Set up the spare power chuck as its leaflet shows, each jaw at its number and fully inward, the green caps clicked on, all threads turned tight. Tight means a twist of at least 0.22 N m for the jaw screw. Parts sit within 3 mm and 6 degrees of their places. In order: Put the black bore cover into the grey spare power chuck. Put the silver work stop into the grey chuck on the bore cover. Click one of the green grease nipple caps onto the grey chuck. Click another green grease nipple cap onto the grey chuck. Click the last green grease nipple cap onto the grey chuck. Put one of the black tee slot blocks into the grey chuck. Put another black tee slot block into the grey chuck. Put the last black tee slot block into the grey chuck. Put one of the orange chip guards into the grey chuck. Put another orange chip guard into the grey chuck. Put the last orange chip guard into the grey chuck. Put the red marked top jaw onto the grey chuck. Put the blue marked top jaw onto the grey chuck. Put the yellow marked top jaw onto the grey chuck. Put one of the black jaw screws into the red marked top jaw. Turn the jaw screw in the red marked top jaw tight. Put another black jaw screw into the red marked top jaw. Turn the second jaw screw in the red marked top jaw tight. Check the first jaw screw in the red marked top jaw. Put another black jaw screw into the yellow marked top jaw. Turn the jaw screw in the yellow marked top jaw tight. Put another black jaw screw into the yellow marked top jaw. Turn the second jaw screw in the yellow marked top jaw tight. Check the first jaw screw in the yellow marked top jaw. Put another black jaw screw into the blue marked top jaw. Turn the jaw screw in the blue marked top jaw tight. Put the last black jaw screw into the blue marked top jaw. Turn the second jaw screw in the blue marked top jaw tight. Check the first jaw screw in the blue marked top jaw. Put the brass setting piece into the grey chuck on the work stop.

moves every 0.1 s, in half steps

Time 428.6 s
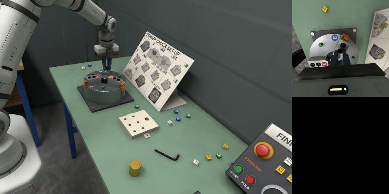C534 R464620479500600500584500555013e426520406

R500498500502510501500
R500498500502520501500
R500498500500526500500
R500498500500526500500
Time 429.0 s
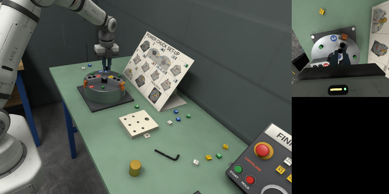C534 R464620479500600500590500543014e426520405

R500498500500518500500
hold
hold
R502498501501502498510
R502498501501502498508
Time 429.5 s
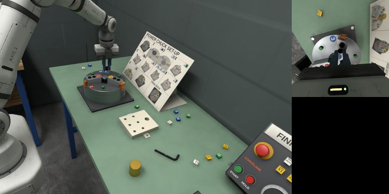C534 R464620479500600500592500539014e426520406

hold
hold
R498500499500500500500
hold
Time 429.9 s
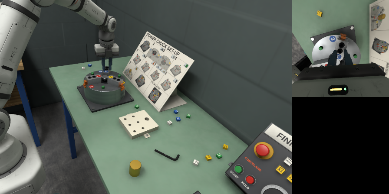C534 R464620480500600500592500538022e426520405

hold
R500500500
hold
R500496500500500500533
R501474496500504500500
R505454487500510500500
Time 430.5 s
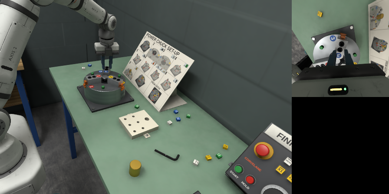C534 R464616479500600500593500536030e425519405

R517460452500518500500
R529480418500526500500
R535496400500534500500
R536508396500538500500
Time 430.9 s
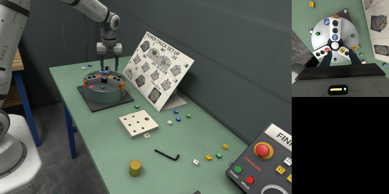C534 R470613461500600501599500516055e425513394

R537514394500542500500
R538514393500546500500
R538512393499548502500
R537514394497550500500
